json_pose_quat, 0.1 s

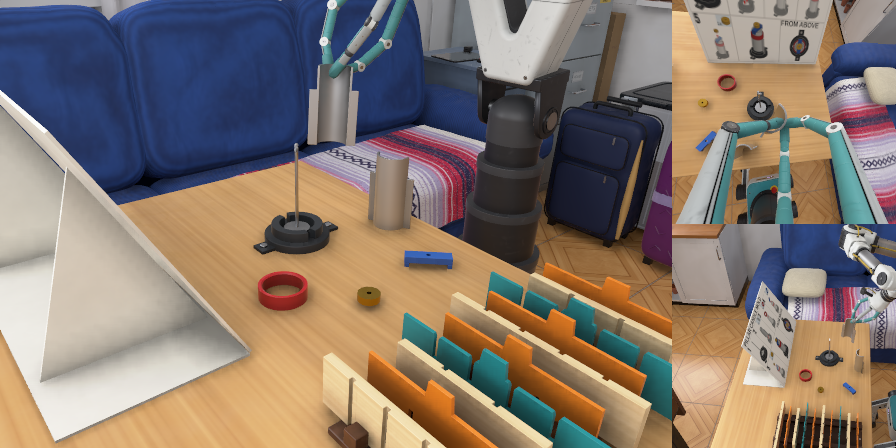R 392 -64 220, 52 -20 -83, -54 -83 -14, 0, tips 0 -6 200, 5 4 199, -5 4 199. Camera 946 563 391, -60 -67 -44, -75 66 2
{"arm": {"position": [0.392, -0.064, 0.220], "rotation": [0.016, 0.910, -0.293, 0.293], "gripper": 0.000, "thumb": [0.000, -0.006, 0.200], "index": [0.005, 0.004, 0.199], "middle": [-0.005, 0.004, 0.199]}}

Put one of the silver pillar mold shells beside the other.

{"arm": {"position": [0.351, -0.018, 0.230], "rotation": [0.076, 0.838, -0.461, 0.282], "thumb": [0.000, 0.003, 0.196], "index": [0.002, -0.003, 0.197], "middle": [-0.004, -0.003, 0.197]}}
